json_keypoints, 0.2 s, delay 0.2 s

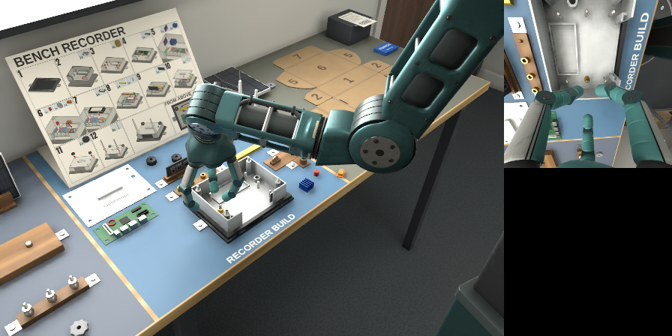R 382 239 871, -6 -2 -100, -97 25 6, 43, tips 0 -18 153, 19 11 152, -44 25 153. Base. Camera -226 462 1486, 68 -34 -65, -44 -90 1
{"arm": {"points": [389.1, 241.2, 990.6, 412.2, 231.4, 869.0, 351.0, 247.2, 872.6], "thumb": [0.0, -17.5, 152.8], "index": [18.8, 10.9, 152.4], "middle": [-43.8, 25.3, 152.7]}, "base": [0.0, 0.0, 0.000]}

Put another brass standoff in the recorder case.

{"arm": {"points": [389.4, 241.4, 990.6, 404.1, 233.8, 869.6, 359.5, 245.3, 872.2], "thumb": [0.0, 10.5, 135.8], "index": [15.8, 8.8, 152.4], "middle": [-32.8, 19.3, 154.7]}}
